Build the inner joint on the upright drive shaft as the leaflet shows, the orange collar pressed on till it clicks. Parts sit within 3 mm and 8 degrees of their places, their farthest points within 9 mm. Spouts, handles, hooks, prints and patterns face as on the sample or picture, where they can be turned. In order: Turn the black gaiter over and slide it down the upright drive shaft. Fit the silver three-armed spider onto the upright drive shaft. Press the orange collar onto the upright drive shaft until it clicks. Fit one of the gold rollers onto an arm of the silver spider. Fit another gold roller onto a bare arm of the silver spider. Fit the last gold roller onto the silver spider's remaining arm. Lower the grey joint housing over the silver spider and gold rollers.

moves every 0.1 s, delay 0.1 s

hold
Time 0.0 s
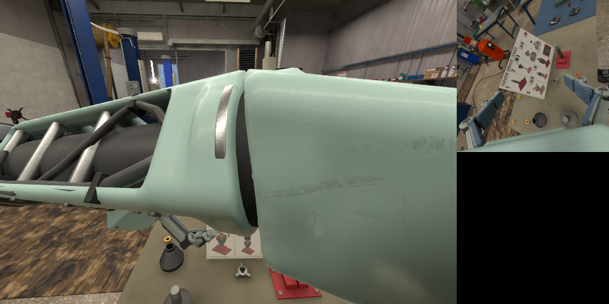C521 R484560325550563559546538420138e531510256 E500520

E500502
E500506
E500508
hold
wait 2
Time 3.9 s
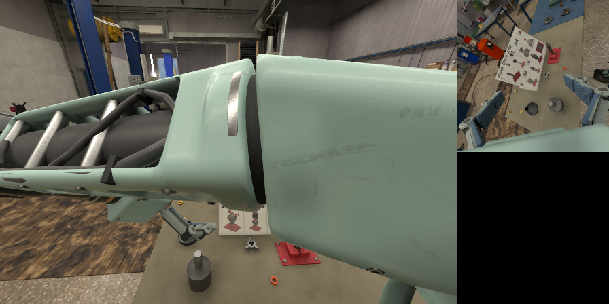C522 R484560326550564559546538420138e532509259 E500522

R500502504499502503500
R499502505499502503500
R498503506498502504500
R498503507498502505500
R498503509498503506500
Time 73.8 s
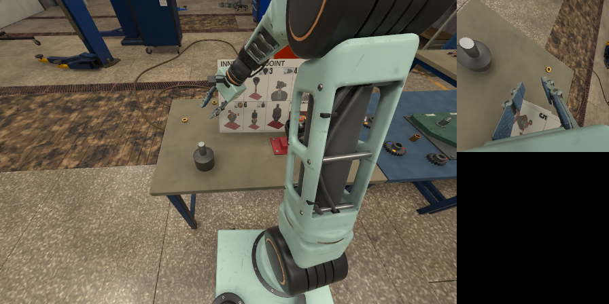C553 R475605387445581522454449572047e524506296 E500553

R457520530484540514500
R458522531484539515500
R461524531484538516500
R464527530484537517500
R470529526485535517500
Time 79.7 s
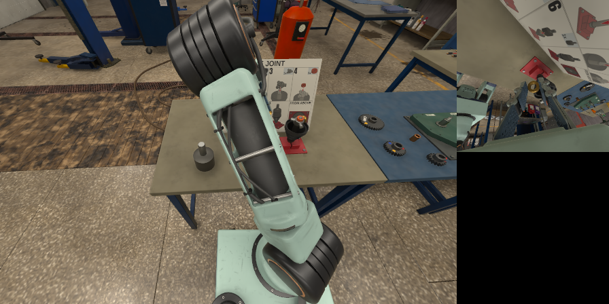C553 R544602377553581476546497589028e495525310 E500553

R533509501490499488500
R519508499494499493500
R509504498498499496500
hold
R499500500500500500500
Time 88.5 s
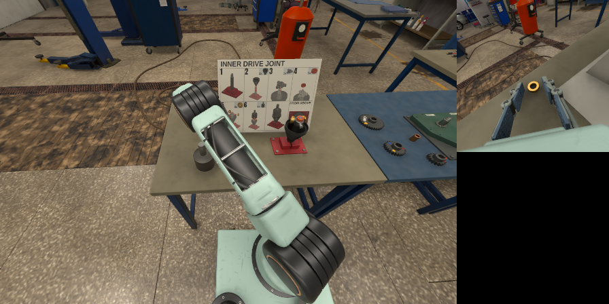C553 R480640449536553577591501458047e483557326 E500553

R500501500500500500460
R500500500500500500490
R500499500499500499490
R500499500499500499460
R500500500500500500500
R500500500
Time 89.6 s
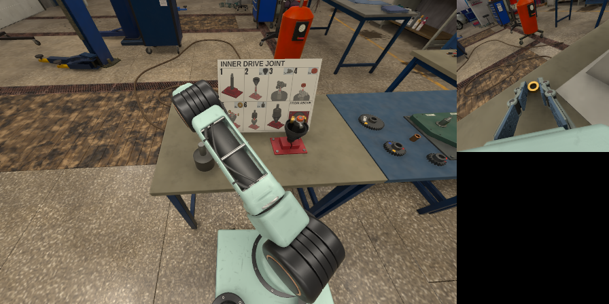C553 R480640449536553577591500458028e483557326 E500553

hold
R500501500e510498506
Re518496510
R501501500e521497513
R501502500e522498513
R501502500499500501500e524499513
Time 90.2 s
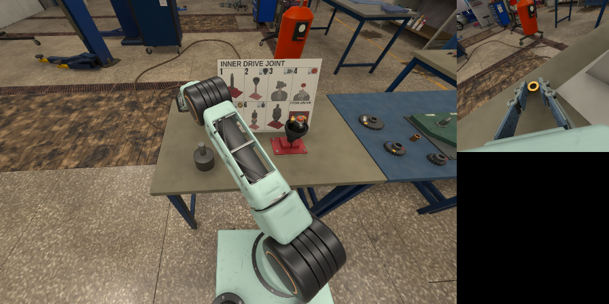C553 R480639449536552578591500458028e490556331 E500553

Re524502514
R500503500e523504513
Re522506513
Re522508512
R501504500e523509512
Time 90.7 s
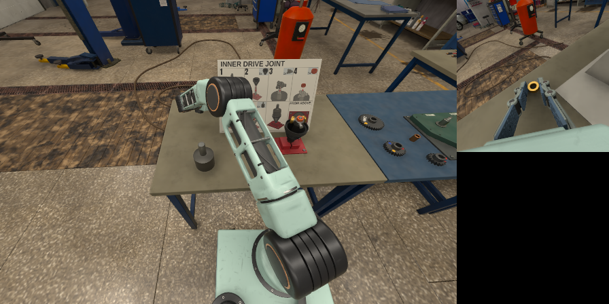C553 R480639449536552577591500458028e502558337 E500553

Re523511512
Re522514512
R499503500e519513509
R496498498e510505504
R491490493499501502500e502495499
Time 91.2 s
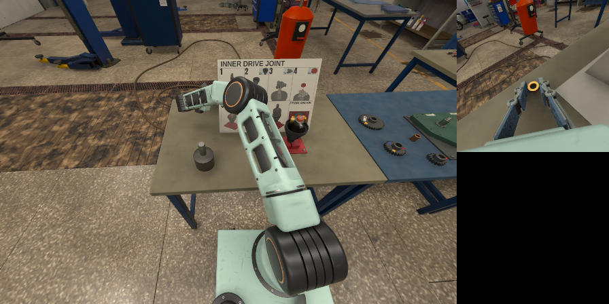C553 R479638448536553577591500458028e512563342 E500553

R486475485501503506500e501482495
R484464476502506512500
R488458467504511519500
R494455461505515525500
R501453457504517528500e528454481
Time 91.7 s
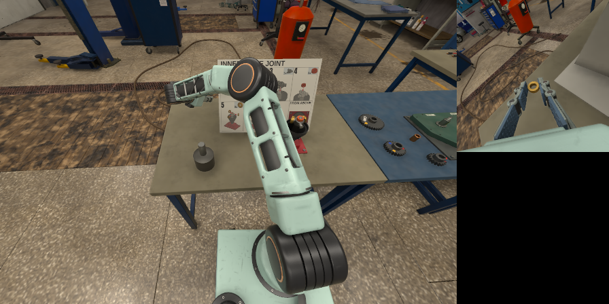C553 R473619433531557576580528446028e517545336 E500553

R506455455504518530500e532456478
R511457454504520530500e532456472
R514459453503520529500e531457467
R518461453502521528500e532459461
R521462452501522529500e532460455
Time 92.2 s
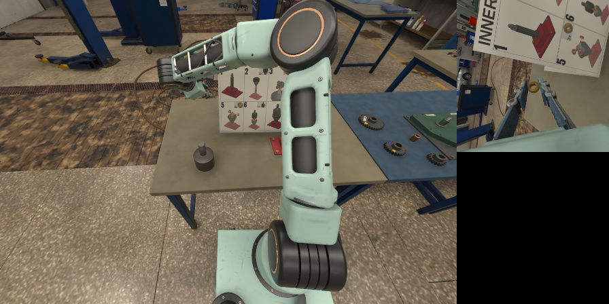C553 R478596408523566572531565431028e535521319 E500553

R524463451501522529500e534464450
R525466454500521527500e531468445
R524474462500518522500e521473447
R521479468500516518500e514479451
R519483471499515517500e520488461
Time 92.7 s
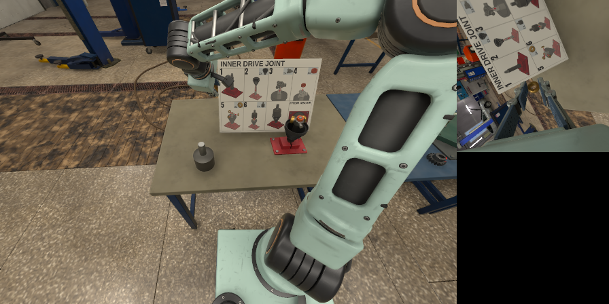C553 R491580385515573567475569431028e549504290 E500553

R522484469498515518500e540502479
R527483467498517519500e556514491
R532481465498519520500e560519488
R537482460498521522500e560522479
R542484457497524524500e560527472
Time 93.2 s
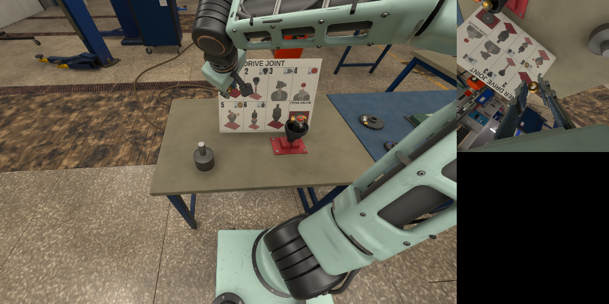C553 R506571365508578562433550446028e577511279 E500553

R547489458496525525500
R551494460495525524500
R554501464495525523500
R555508469494523520500e538538452
R556517476495518515500e530539450
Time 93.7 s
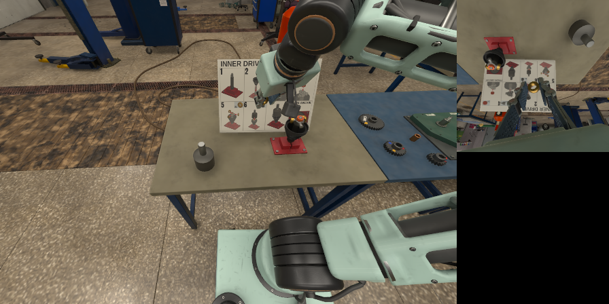C553 R533570345499583555402510482028e604531257 E500553

R556524483497513510500
R555532491498507506500
R550538500
R545544509
R537546516
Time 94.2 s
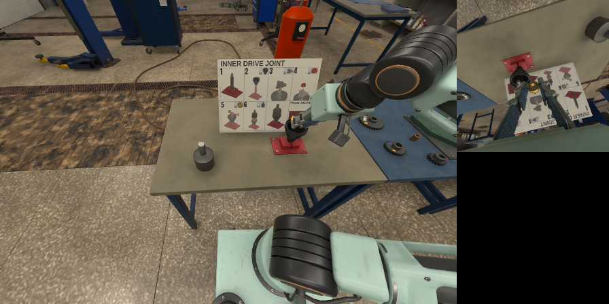C553 R561588342496585553400499494028e616555239 E500553

R528543521e509524504
R518536522e508518511
R508524519
R503514513
R501505506
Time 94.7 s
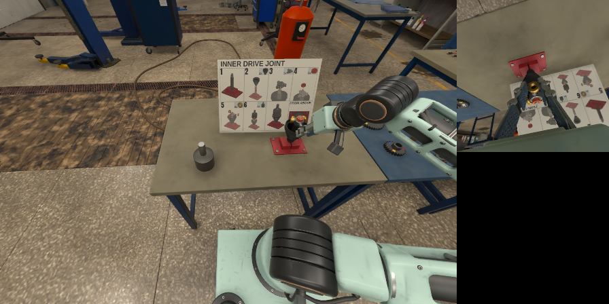C553 R571605351496585553400500494028e620564243 E500553

hold
hold
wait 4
R500500502
R501500504
R502500507
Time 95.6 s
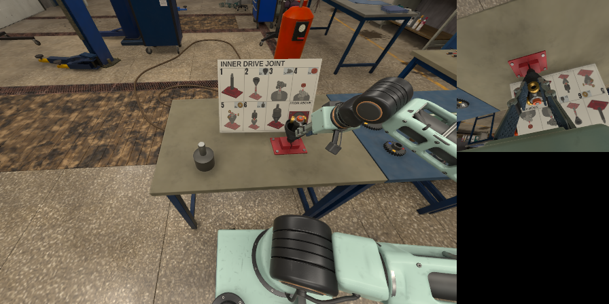C553 R571605352497585553400500494028e620563244 E500553

R503499509
R502500509
R500500509
R499500507
R500500505
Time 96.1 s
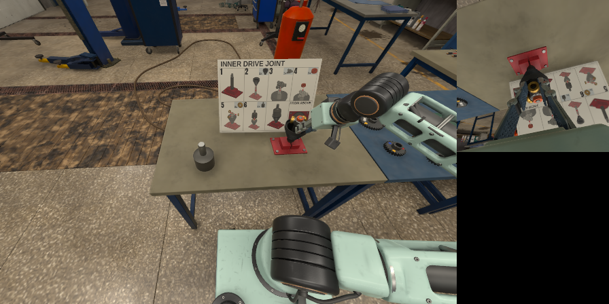C553 R571605357497585553400500494028e620562248 E500553

hold
hold
hold
R500500504
R499501507
R499501506
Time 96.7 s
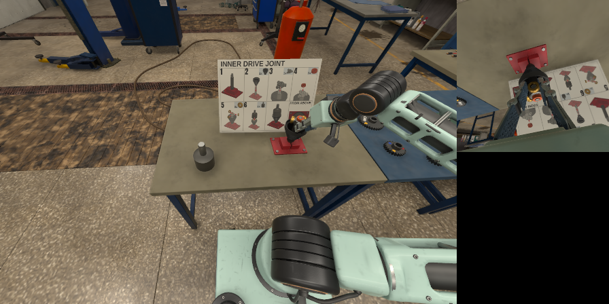C553 R571605359496585553400500494028e620562250 E500553

hold
hold
R500501502501500500513
R500501501
hold
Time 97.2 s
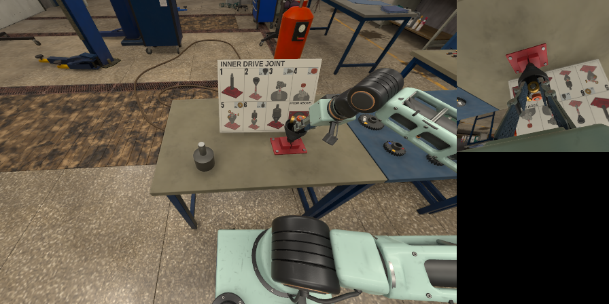C553 R571605359497585553400500494031e620561250 E500553

hold
hold
hold
hold
R501496494
R500492488
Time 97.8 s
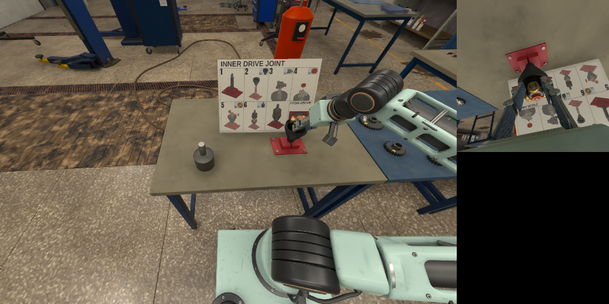C553 R571605359497585553400500494041e620561248 E500553

R493487479499500499500e498497488
R482483474498499499500
R464484477495496498500
R448488483491493496503
R439492490487490495500
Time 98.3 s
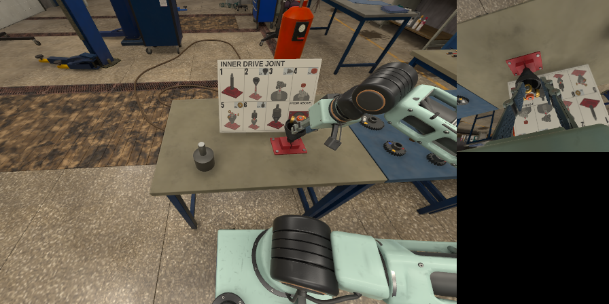C553 R560597348497587549401502490041e616551250 E500553

R437494493485488494505e476455562
R436496495484487495500e469460567
R437498496484487496503e462465565
R438498497484487496500e457470563
R438499498485487497503e453478561
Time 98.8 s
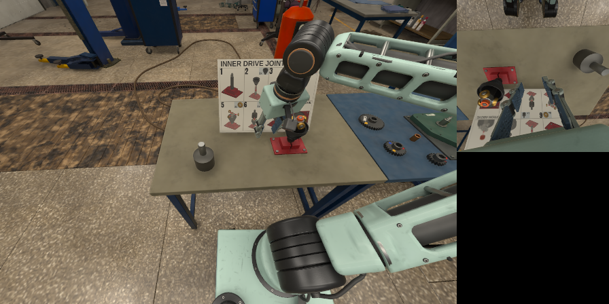C553 R526595345499598522406506468051e598529285 E500553

R437500499486488498500e450484556
R438502499489490499500e450490549
R438503500493493500500e451493541
R439505500496496500500e451496534
R446508500e457498526
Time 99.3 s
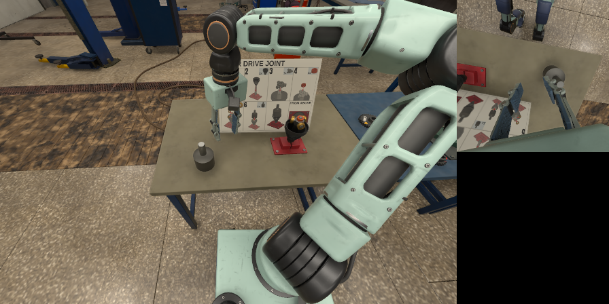C553 R492595344501600500413501450054e569523311 E500553

R456511500500500501503e466500520
R472512501e480502513
R486511501e492503507
R495507500
hold
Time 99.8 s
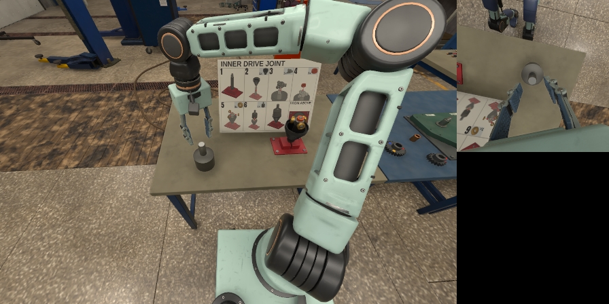C553 R475601345501600499413500450057e557524317 E500553

hold
hold
hold
hold
hold
R501503501
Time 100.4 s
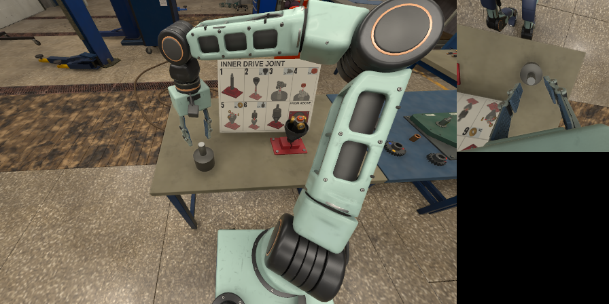C553 R475601344500600500413500450057e558524317 E500553

R502507501
R502514502
R502520502
R502525501e502508507
R501527500e501509508
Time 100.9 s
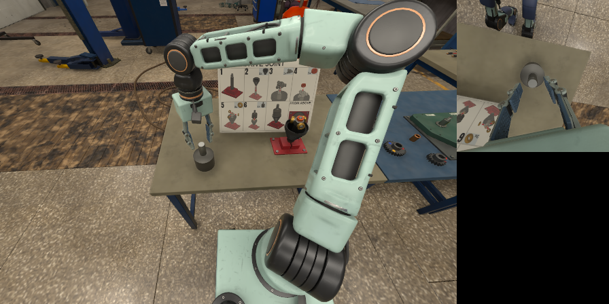C553 R476610345500600500413500450057e558526320 E500553

R500525500e500508507
R500521500e500506506
R501515500e500504504
R500510500e500503502
Re500501501
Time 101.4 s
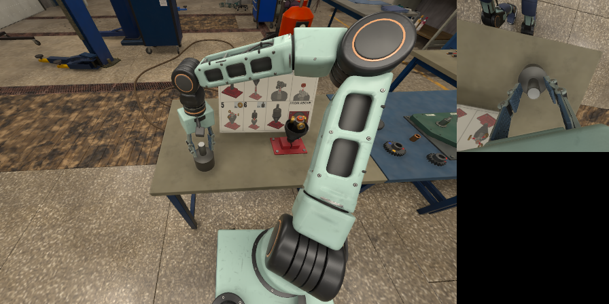C553 R476620345500600500413500450057e558529323 E500553

R500501500
hold
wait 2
R500500500500500500460
R499500501500500500460
R499500501500500500460
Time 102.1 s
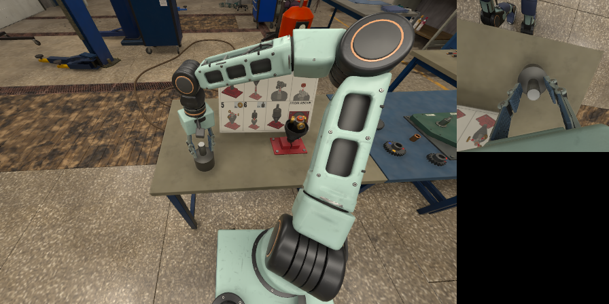C553 R476620346500600500413500450055e558530323 E500553

R500500500500500500460
R500500500500500500460
hold
hold
hold
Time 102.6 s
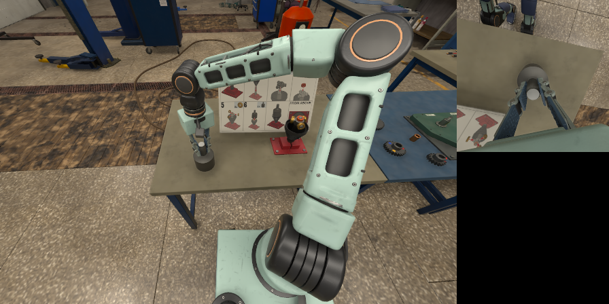C553 R476620346500600500413500450026e557530323 E500553

hold
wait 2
R501494500
R502488501
R509476505
R516466509e516493487
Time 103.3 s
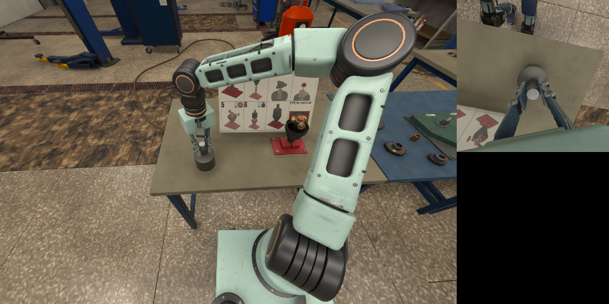C553 R477618346500600499413500450026e559528321 E500553

R528463515e523494484
R535458518501500500500e526495483
R539460520e526497483
R540466520e523499483
R541472521e521500484
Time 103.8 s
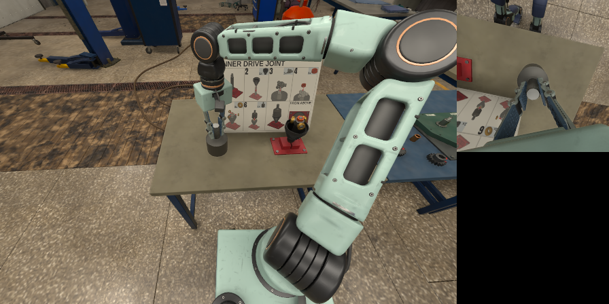C553 R494601355500600500413500450026e572527313 E500553

R542472521501500500500
R543472521
R542473520
R542474521e514504493
R543474521
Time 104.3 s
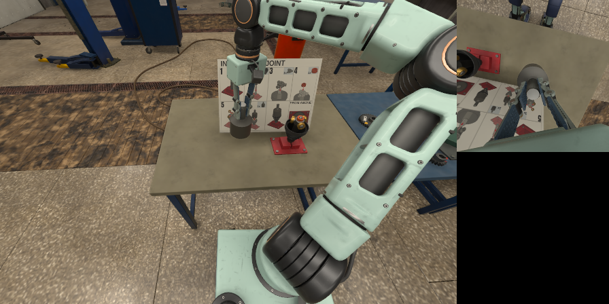C553 R517588366500600500414500450026e582528306 E500553

R544475521
R543476520
R543477520
R545478520e500497496
R545478519e497496497
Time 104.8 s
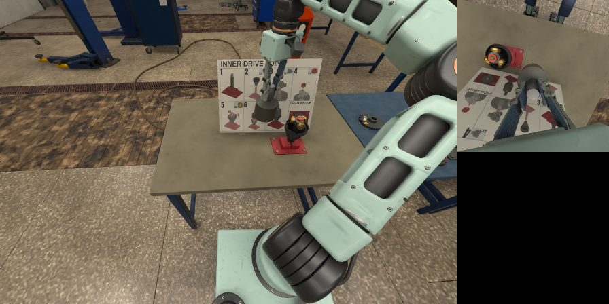C553 R541578377500600499414499450026e585530305 E500553

R545479518e493493498
R540483516e493496500
R534488511e494496500
R523494505e496495496
R512497501e498496495
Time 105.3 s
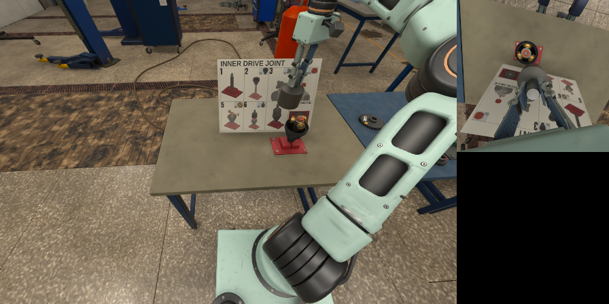C553 R563572386499600499413499450026e583528304 E500553

R503497498e499497496
R500495498e498498498
Re499498499
hold
hold
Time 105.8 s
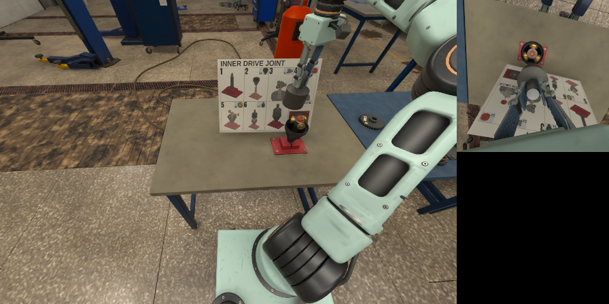C553 R565573386500600500413500450026e583527304 E500553

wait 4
R499493498
hold
hold
R500493498
hold
hold
R500494495
R502494490
R505495482
